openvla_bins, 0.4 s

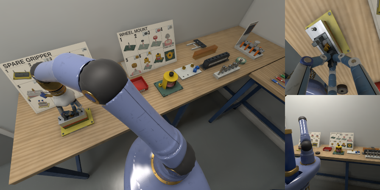R -348 78 635, 0 63 78, 55 -65 52, 7, tips 0 -14 146, 8 4 146, -11 6 146. Base. Head -14 54. Camera 666, 0 -59 -81

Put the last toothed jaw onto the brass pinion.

128 129 129 128 128 128 16 129 117 133 136 132 132 117 138 135 128 128 128 128 128
